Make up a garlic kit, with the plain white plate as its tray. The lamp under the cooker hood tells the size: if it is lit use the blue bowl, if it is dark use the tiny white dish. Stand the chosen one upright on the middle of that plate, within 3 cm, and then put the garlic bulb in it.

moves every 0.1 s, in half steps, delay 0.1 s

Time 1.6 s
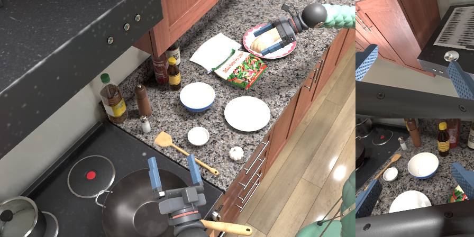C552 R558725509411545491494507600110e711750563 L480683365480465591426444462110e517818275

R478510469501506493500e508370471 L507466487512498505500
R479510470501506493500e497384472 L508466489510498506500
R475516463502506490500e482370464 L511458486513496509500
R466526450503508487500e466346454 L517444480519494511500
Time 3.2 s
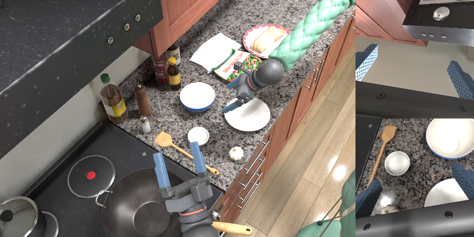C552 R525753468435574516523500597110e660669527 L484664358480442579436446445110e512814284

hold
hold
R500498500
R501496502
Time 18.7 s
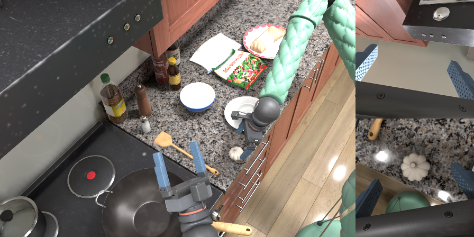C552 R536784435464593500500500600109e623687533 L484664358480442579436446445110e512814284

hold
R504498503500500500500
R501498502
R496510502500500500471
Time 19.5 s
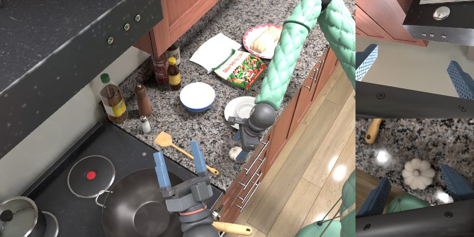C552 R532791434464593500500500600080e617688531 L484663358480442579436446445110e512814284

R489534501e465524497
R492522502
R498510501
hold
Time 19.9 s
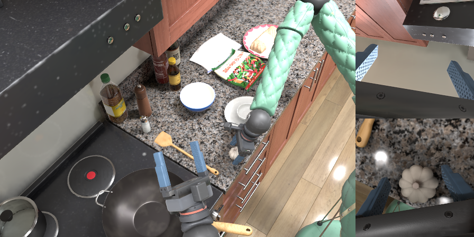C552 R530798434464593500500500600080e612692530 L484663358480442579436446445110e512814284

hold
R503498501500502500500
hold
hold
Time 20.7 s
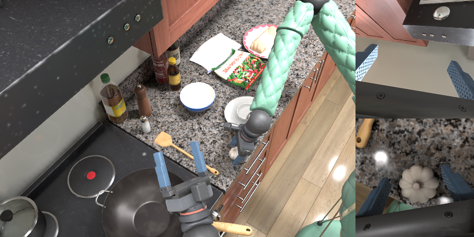C552 R530798434464593501501500600059e611692530 L484663358480442579436446445110e512814284

hold
hold
R503486505500500500494
R505464511
R511440521
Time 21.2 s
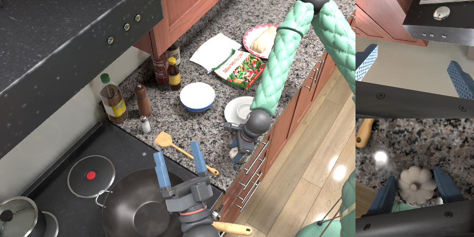C552 R530796435465593501501500600058e614691530 L484663358480442579436446445110e512814284

R517424534499504503500e555496526
R522430554498510501500e565504537
R529452575500516500500e570512541
R533472589502520499500e571522545
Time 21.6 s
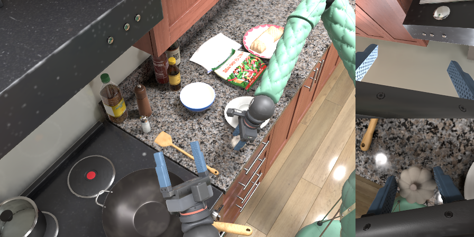C552 R533784442464593501504500600058e625689536 L485663358480442579436446445110e512814284

R535490592502522499500e569530544
R536496594500524500500e568534542
R537498596500526500500e570536541
R537498591500524500500e565540537
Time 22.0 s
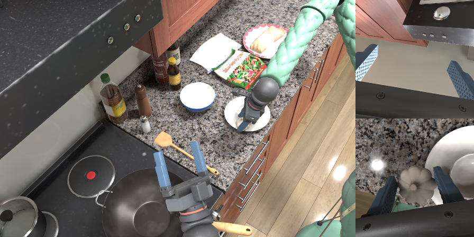C552 R539780462465593507520500598058e643695546 L484663358480442579436446445110e512814284

R535498588502524499500e561540532
R530504574502520499500
R521514552
R512516530502504499500
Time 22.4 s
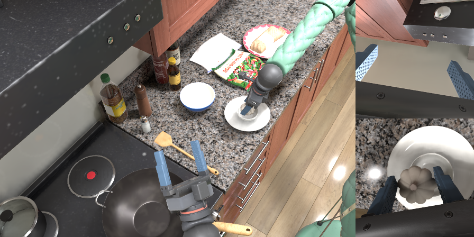C552 R547781482467593513537500593058e661705555 L485663359480442579436446445110e512814284

hold
R502498499
hold
hold
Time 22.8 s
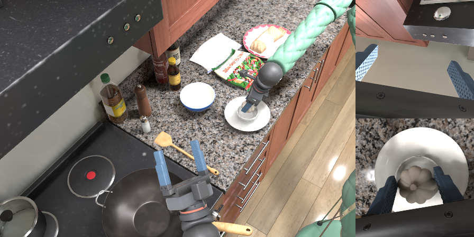C552 R548783484467593514538500592058e662706555 L484663359480442579436446445110e512814284

hold
R502516499
R502536499
R501538497
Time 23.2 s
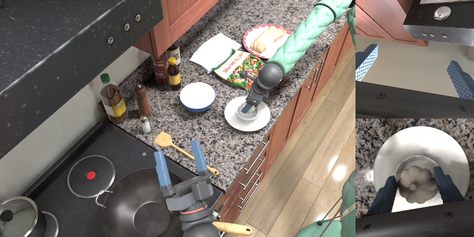C552 R548787484467593514538499592058e660707556 L484663359480442579436446445110e512814284

R501526497
R502510499
Re488510504
hold
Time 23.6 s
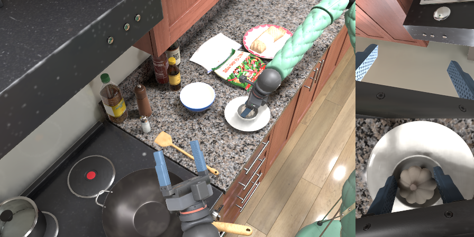C552 R548791484467593514538499592058e659708556 L484663359480442579436446445110e512814284

hold
R501498497500500500511
hold
hold
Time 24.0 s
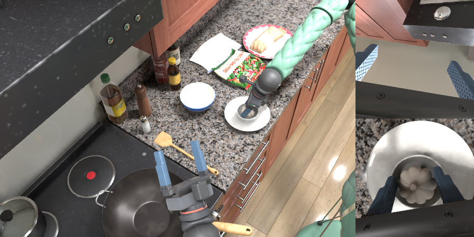C552 R548791484467593514538500592068e659709556 L484663359480442579436446445110e512814284

hold
R502492499
R504476498
R505456497
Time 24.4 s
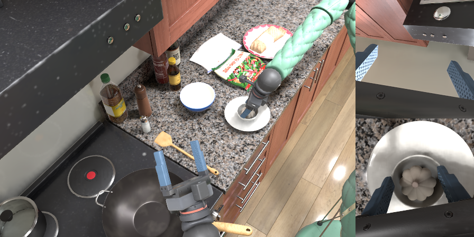C552 R548790484467593514538500592069e660708556 L484663359480442579436446445110e512814284

R513434494
R518420491
R524418490e521484494
R525424488e519488497
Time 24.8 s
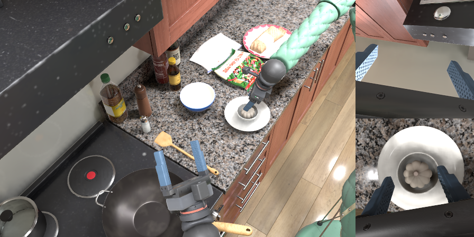C552 R550777483467593514538500592069e664705555 L485663359480442579436446445110e512814284

R521442489
R516458492
R509476496
hold
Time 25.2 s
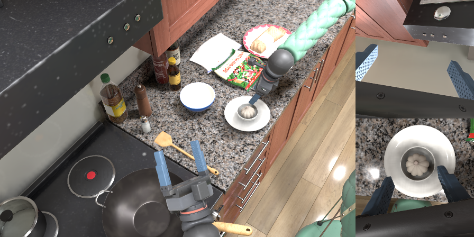C552 R554765482467593514538500592069e670703554 L484663359480442579436446445110e512814284

hold
hold
hold
hold
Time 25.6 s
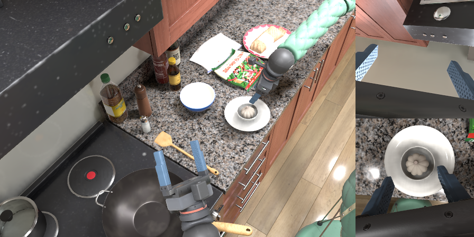C552 R554765482467593514538500592069e670703554 L484663359480442579436446445110e512814284

hold
hold
hold
hold
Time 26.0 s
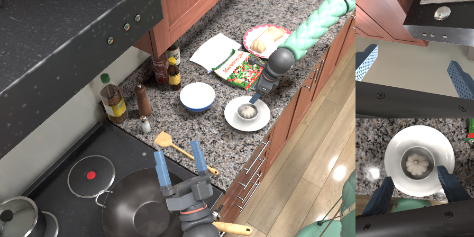C552 R554765482467593514538500592069e670703554 L484663359480442579436446445110e512814284

done
